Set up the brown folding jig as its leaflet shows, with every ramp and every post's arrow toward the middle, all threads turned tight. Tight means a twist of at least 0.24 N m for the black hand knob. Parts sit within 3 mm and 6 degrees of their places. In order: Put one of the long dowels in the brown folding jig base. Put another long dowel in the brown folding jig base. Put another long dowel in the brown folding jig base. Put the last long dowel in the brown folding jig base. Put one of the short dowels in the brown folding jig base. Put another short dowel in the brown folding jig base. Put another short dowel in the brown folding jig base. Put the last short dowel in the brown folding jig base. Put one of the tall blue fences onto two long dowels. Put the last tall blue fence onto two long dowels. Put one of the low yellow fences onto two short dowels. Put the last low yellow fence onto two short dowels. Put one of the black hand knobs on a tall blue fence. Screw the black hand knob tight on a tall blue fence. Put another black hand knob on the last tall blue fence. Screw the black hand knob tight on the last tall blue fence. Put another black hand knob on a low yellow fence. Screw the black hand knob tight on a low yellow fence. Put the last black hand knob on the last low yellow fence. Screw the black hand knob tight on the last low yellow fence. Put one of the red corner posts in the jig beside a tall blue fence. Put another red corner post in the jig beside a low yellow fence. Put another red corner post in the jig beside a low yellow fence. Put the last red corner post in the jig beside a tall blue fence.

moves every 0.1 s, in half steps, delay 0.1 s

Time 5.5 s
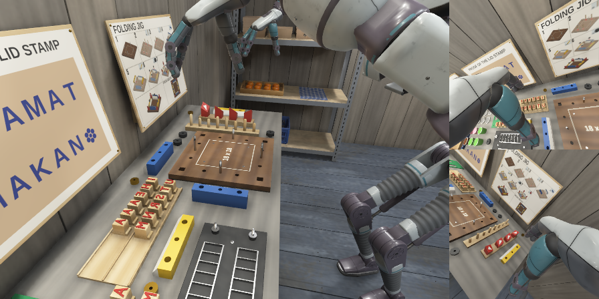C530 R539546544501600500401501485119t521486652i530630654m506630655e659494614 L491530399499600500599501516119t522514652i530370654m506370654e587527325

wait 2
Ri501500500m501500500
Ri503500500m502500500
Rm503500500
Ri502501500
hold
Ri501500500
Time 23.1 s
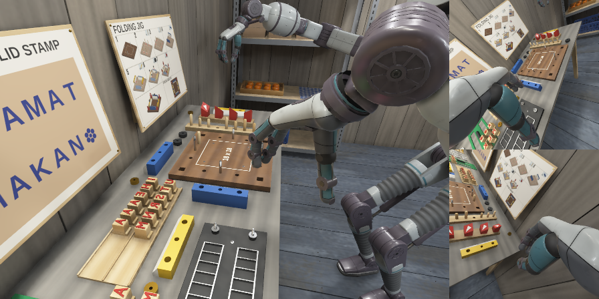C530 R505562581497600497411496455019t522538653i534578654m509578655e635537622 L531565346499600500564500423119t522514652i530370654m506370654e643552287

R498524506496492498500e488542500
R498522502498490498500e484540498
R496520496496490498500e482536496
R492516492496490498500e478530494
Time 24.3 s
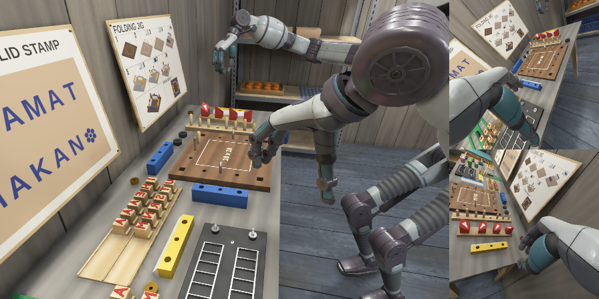C530 R500573575503599490425495434019t522538653i534578654m509578655e621556618 L531565346499600500564500423119t522514652i530370654m506370654e642553287

R484500472500484500500e468506486
R484496468500486502500e464508484
R484494468500486502500e466506484
R486494470502486502500e464500484
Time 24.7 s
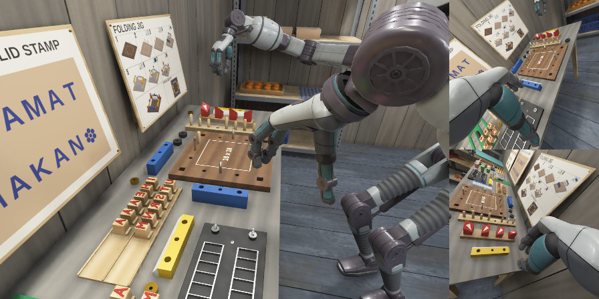C530 R497573568504599490433495426019t522538653i534578654m509578655e613558615 L531565346499600500564500423119t522514652i530370654m506370654e642553287

R486490470502486502500e470494486
R486488470502486502500e466494484
R486488472502486502500e468494484
R488490472502486502500e472490486
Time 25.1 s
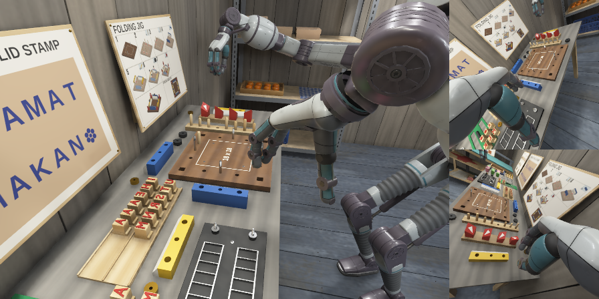C530 R494571562503600492442495419019t522538653i534578654m509578655e606557611 L531565346499600500564500423119t522514652i530370654m506370654e642553287

R488486474502488502500e472488486
R490484474504490502500e474490486
R490486474504490502500e476492486
R490486478502490502500e480490488
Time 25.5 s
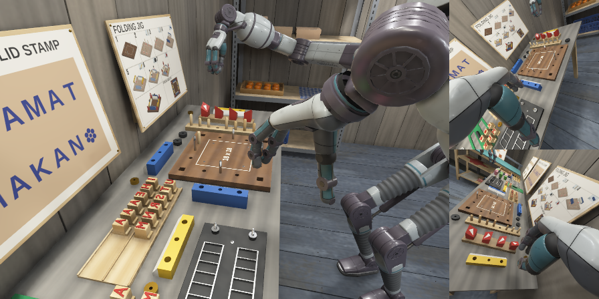C530 R491568556503600494450496413019t522538653i534578654m509578655e600555608 L531565346499600500564500423119t522514652i530370654m506370654e642553287

R492486480502490502500e478486488
R492486480502490502500e480488488
R494486482502492502500e482486490
R494488486504492502500e484488490
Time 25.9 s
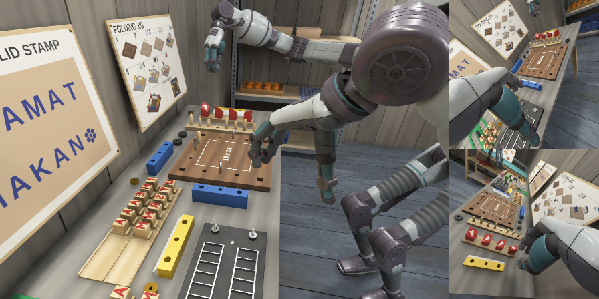C530 R489565551502600496457497410019t522538653i534578654m509578655e595553605 L531565346499600500564500423119t522514652i530370654m506370654e642553287

R494488486504492502500e484490490
R496490486502494500500e488490492
R496490490502496500500
R496492492502496502500
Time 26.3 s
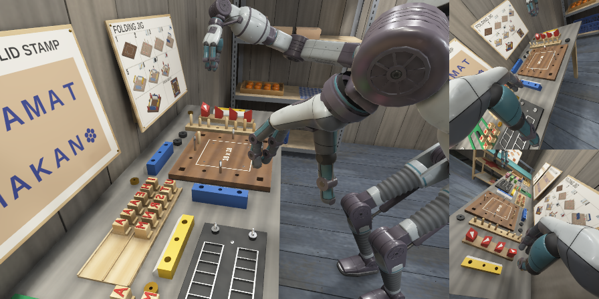C530 R488563548501600499462499407019t522538653i534578654m509578655e592550603 L531565346499600500564500423119t522514652i530370654m506370654e642553287

R498494492502496502500
R498494494
R498496496500498500500e496490498
R500498498
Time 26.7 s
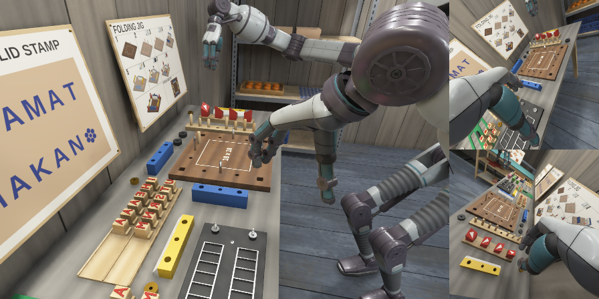C530 R487561547500600500464500407019t522538653i534578654m509578655e590550602 L531565346499600500564500423119t522514652i530370654m506370654e642553287

hold
R500500500
hold
hold
R492512480
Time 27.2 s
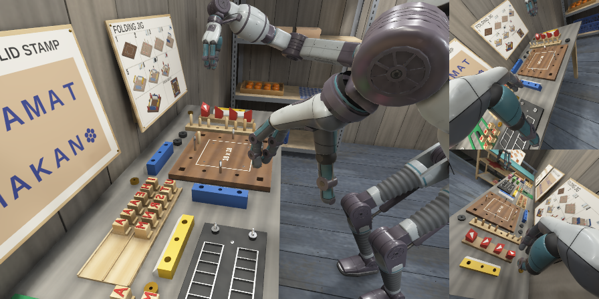C530 R487561546500600500465500406019t522538653i534578654m509578655e590548602 L531565346499600500564500423119t522514652i530370654m506370654e642553287

R482526460
R470540442498502500500
R464548432496506502500
R464554424496506502500
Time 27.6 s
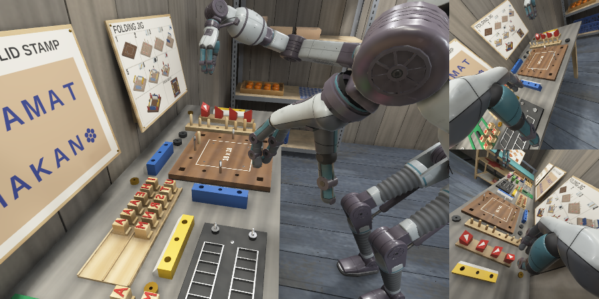C530 R483566539500600499464499407019t522538653i534578654m509578655e587551599 L531565346499600500564500423119t522514652i530370654m506370654e642553287

R464552424496506502500
R464552422496506502500e472518472
R464552424496506504500
R464552426496506504500
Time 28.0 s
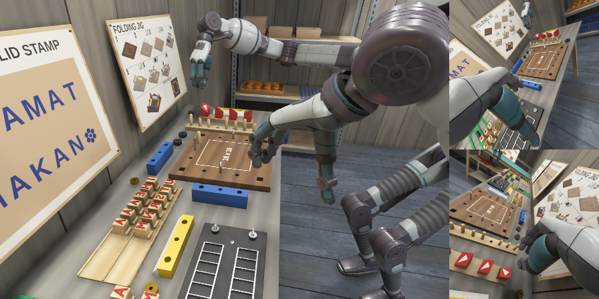C530 R475578522500600497460497408019t522538653i534578654m509578655e580556593 L531565346499600500564500423119t522514652i530370654m506370654e642553287

R466554430496504502500
R472550442496504502500
R478544456
R488536474
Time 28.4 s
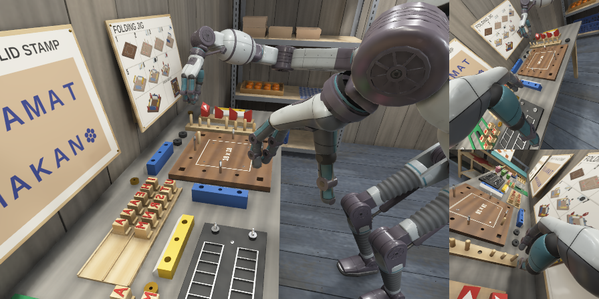C530 R468589507499600494457494410019t522538653i534578654m509578655e573561585 L531565345499600500564500423119t522514652i530370654m506370654e642553287

R494528486
R498514496
hold
hold
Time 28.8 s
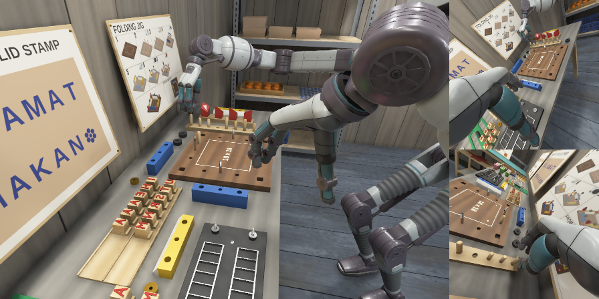C530 R466595503498600494457494410019t522538653i534578654m509578655e572564583 L531565346499600500564500423119t522514652i530370654m506370654e642553287

hold
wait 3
R502520502e506502506
R502538502498502500500e508508508
R502538502
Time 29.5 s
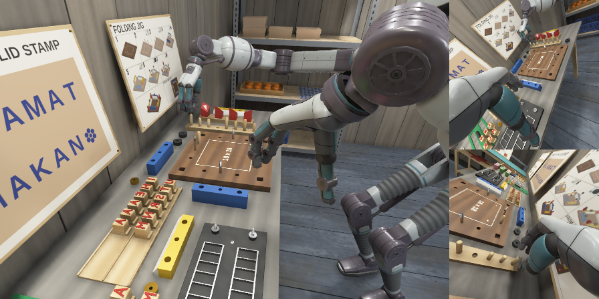C530 R466596503498600494457494410019t522538653i534578654m509578655e572564584 L531565346499600500564500423119t522514652i530370654m506370654e642553287

R500528500
R500514500
R500506500
hold
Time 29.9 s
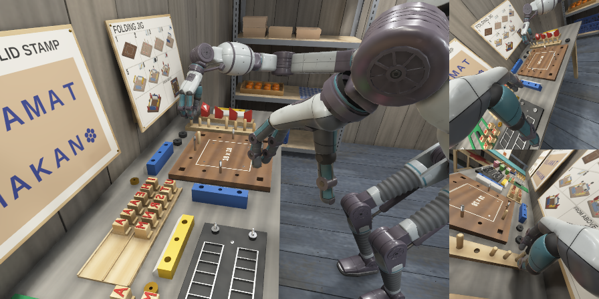C530 R466603504498600493456493411019t522538653i534578654m509578655e573566584 L531565346499600500564500423119t522514652i530370654m506370654e642553287

hold
Rt500501500i500499500m500498500
Rt500504500i500496500m500495500
Rm500495500
Rt500504500i500496500m500494500
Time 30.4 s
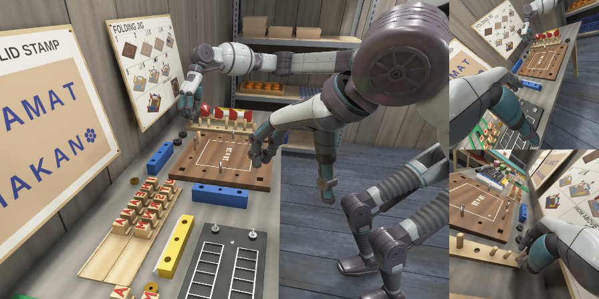C530 R466603504498600493456493411014t522541653i534575654m509575655e574566584 L531565346499600500564500423119t522514652i530370654m506370654e642553287

Rt500504500i500496500m500494500
Rt500504500i500496500m500494500
Rt500504500i500495500m500494499
Rt500504500i500495500
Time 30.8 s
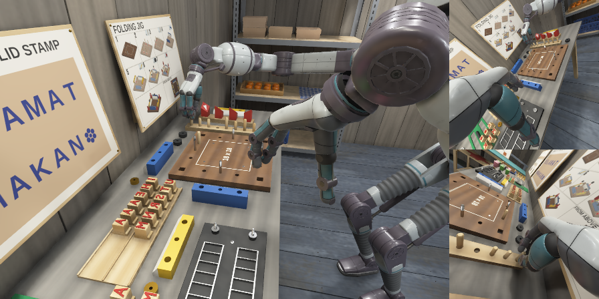C530 R466603504498600493456493411004t522545653i534571655m509567655e574566584 L531565346499600500564500423119t522514652i530370654m506370654e642553287

Rt500501500i499500500m500499500
Rt500505498i499499499m500499499
R500496500
R500480500t500506498i499496499m499497499
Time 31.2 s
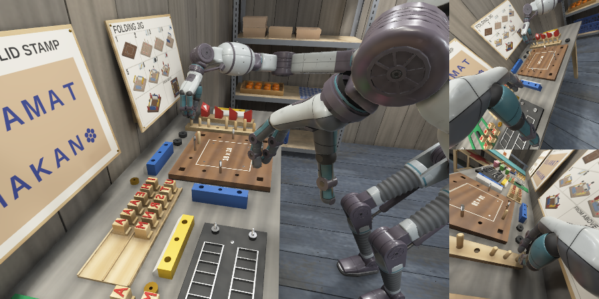C530 R466603504498600493456493411001t522546653i534570655m509566654e574566584 L531565346499600500564500423119t522514652i530370654m506370654e642553287

R500458498i499495499
R502436492500502500500
R502420484500504500500m500499500
R506420462502506500500t501503499i499497498m501500500e484466488
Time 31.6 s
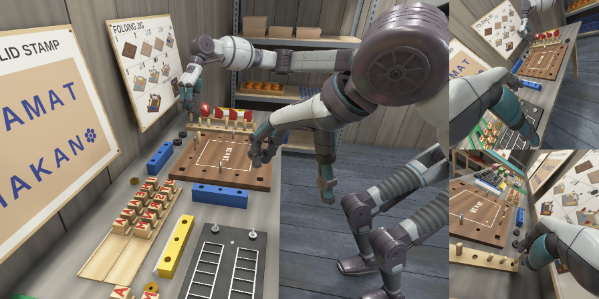C530 R466592502497600493455493411000t521547653i534569655m508564654e573564584 L531565346499600500564500423119t522514652i530370654m506370654e642553287

R508428436502508500500e478466480
R510452412500508500500e474476472
R513478400500510500500
R513494396500510500500
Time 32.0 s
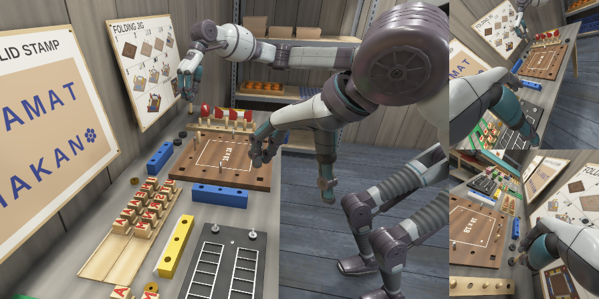C530 R468579487497600494450493414000t521547653i534570654m509564654e568557580 L532565346499600500564500423119t522514652i530370654m506370654e642553287

R513498394498510500500t501504499i499496499
R513500394498510500500t501505499e470496456
R513500394500512502500e470490454
R513502394500512502500i499495499e468498446
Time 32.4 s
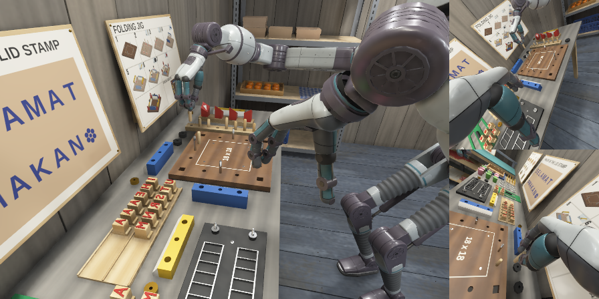C530 R470579464497600494443493418000t522547653i534570655m509564654e561557570 L531565346499600500564500423119t522514652i530370654m506370654e642553287

R515510396500510500500e470502444
R512532404500508500500e474510448
R508548418498508502500e480518456
R506562444498506502500e490528472
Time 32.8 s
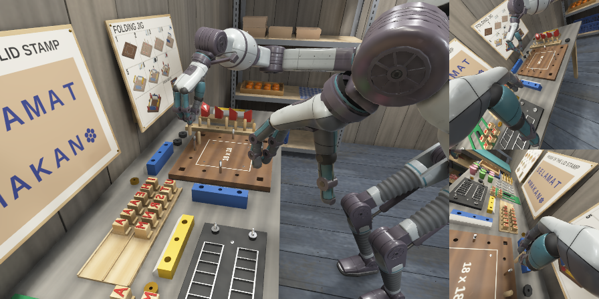C530 R473583442496600495437494423000t522547653i534569655m509564654e554556558 L531565345499600500564500423119t522514652i530370654m506370654e642553287

R504562472500504500500e498528486
R502550490e502522496
R500536498
R500518500498500502500
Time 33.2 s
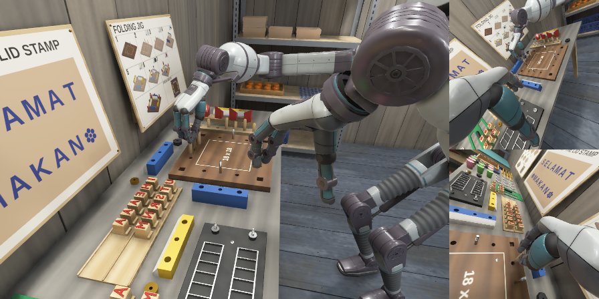C530 R473595436496600495435494425000t521547653i534569655m509564654e553562553 L531565346499600500564500423119t522514652i530370654m506370654e642553287

hold
hold
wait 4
R500502502
R500508502
